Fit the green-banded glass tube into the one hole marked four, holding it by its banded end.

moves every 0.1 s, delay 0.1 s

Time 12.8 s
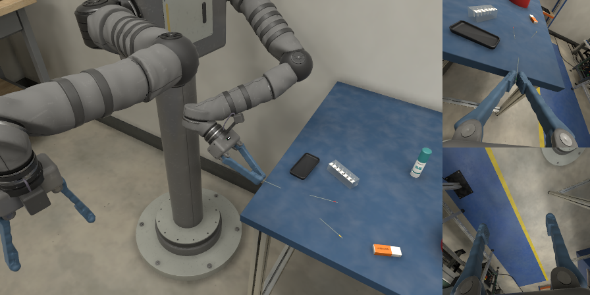C543 R427640346500600500571500570124e479587411 L530694431571546447451479416000e557641499

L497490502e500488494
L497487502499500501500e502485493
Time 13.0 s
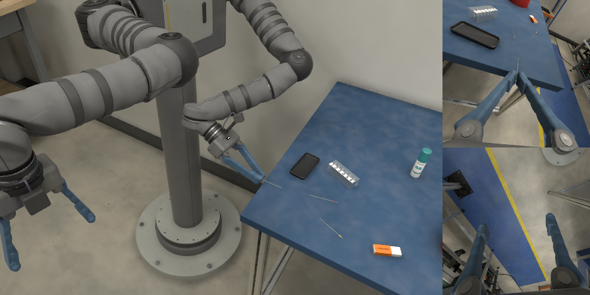C543 R427640346500600500571500570124e479587411 L530693431571546447451479416000e557639498

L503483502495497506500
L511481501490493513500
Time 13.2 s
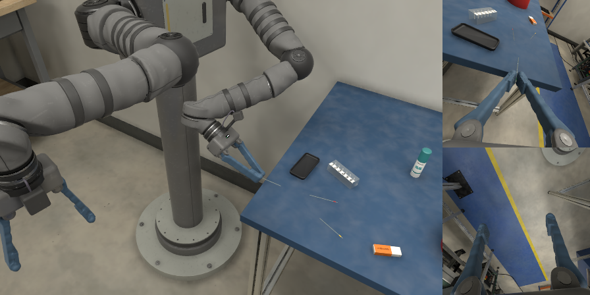C543 R427640346500600500571500570124e479587411 L529691431571546447450479416000e557638497

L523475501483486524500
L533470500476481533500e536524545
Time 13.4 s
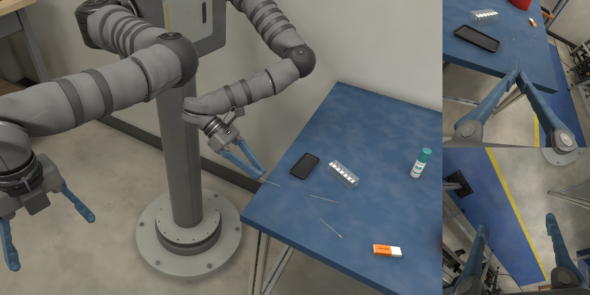C543 R427640346500600500571500570124e478587411 L531688431570548447456470415003e561638501

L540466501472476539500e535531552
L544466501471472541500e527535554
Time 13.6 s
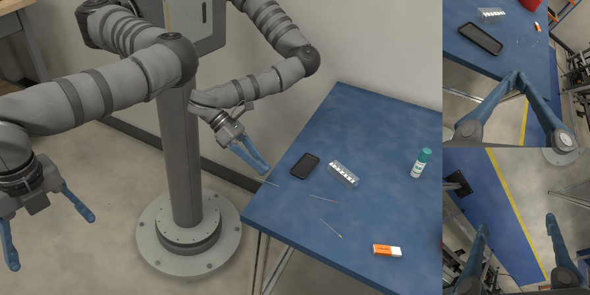C543 R427640346500600500571500570124e478587411 L536683431565554448472453416000e567642509

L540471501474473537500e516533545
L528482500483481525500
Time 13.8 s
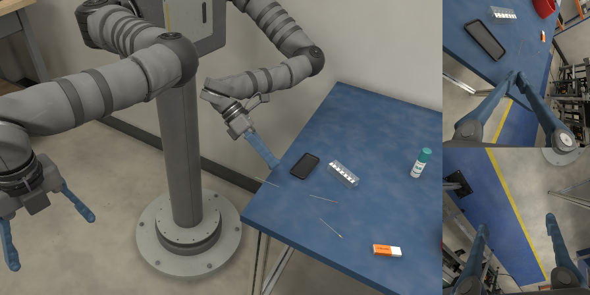C543 R427640346500600500571500570124e478587411 L541679431561559448491440421000e569645513

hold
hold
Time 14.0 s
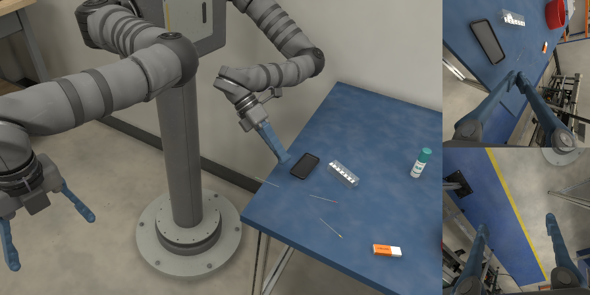C543 R427640346500600500571500570124e478587411 L547675432557564448513431429000e571650519

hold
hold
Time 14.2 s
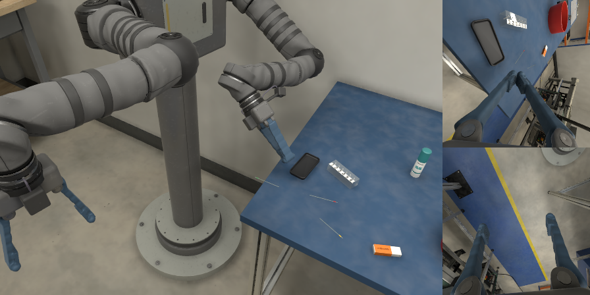C543 R427640346500600500571500570124e478587411 L548674432556565449517430431000e571651520

L498501500501501499514
L485503502504505493500
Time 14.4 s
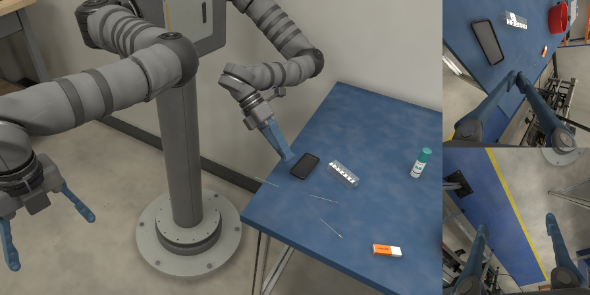C543 R427640346500600500571500570124e479587411 L548674432556564448517430431000e571651520

L471507504509510486500
L457512506514516477500e488467459
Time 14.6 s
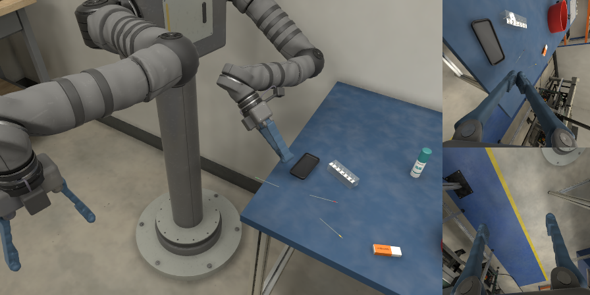C543 R427640346500600500571500570124e479587411 L544675432558563448511431428000e570649517

L451518507519519471500e480458448
L454522507522521468500e471455444
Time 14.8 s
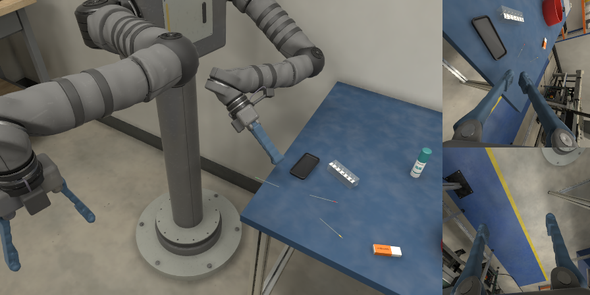C543 R427640346500600500571500570124e479587411 L539677433560560448498435424014e570647514

L462526506524520467500e464459447
L473528504524518468500
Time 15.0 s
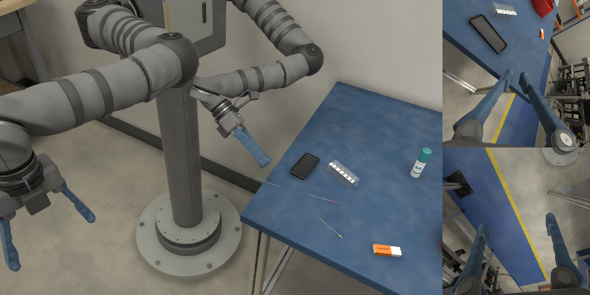C543 R427640346500600500571500570124e479587411 L530681434566554447474451417014e563636501

L482529502523516471500
L490525501516511479500
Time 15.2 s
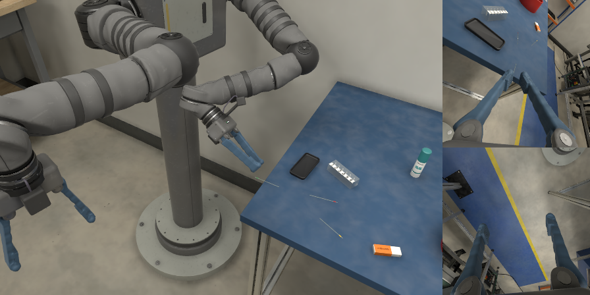C543 R427640346500600500571500570124e479587411 L527685434569549447462463415014e560633497

L495520500510506489500
L498513500
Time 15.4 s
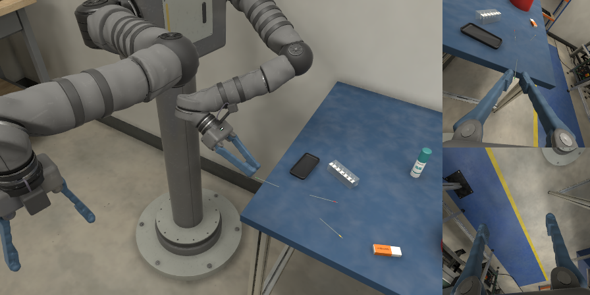C543 R427640346500600500571500570124e479587411 L525689434572546447453477415014e554632493

hold
hold
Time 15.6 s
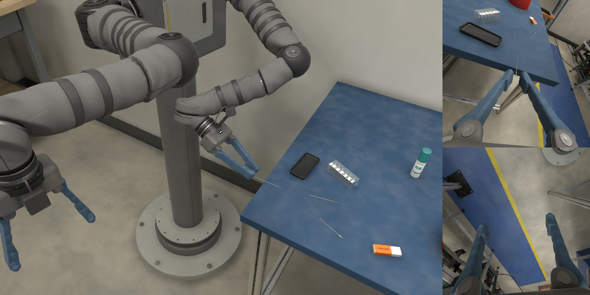C543 R427640346500600500571500570124e479587411 L525691434572546448452479415014e553634493

hold
hold
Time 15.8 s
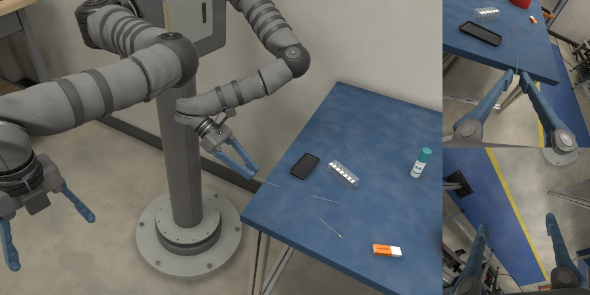C543 R427640346500600500571500570124e479587411 L525691434572546448452479415014e553634493

L503502498
L507503495
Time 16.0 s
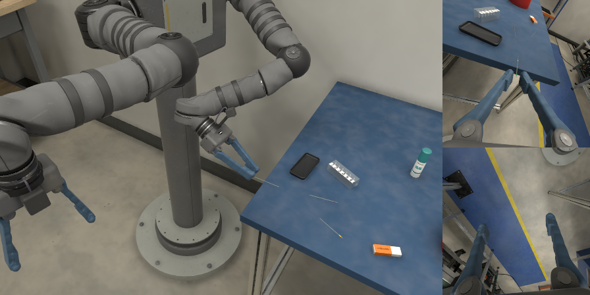C543 R427640346500600500571500570124e479587411 L525691434572546448452479415014e553634493

L510505493
L510506492
